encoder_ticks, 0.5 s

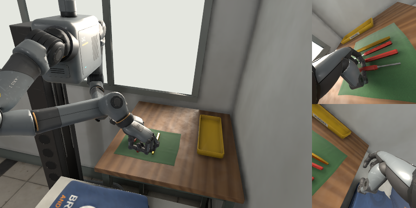R joints -21 62 -21 140 9 -65 61, 408 -278 124, 0 -1 -100, 99 -13 0, 20, tips 17 21 108, 26 71 109, 6 44 75, -13 40 67. L joints -8 9 -67 100 -46 -82 86, 345 -42 5, 11 -1 -99, -95 -28 -10, 1, tips 16 -32 107, 25 -55 108, 6 -45 63, -13 -42 57. Torso joints 809. Base. Camera 495 -880 651, -7 88 -47, 99 10 5
1806,2757,1814,3641,2156,1306,2746,20,17,21,108,26,71,109,6,44,75,-13,40,67,1957,2145,1280,3180,1523,1117,3030,1,16,-32,107,25,-55,108,6,-45,63,-13,-42,57,809,0,0,2048

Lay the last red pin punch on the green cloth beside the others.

1805,2757,1814,3641,2156,1308,2746,20,17,21,108,26,71,109,6,44,74,-13,40,67,1956,2120,1285,3156,1512,1099,3052,0,20,-42,103,24,-46,103,6,-45,63,-14,-43,57,809,0,0,2048
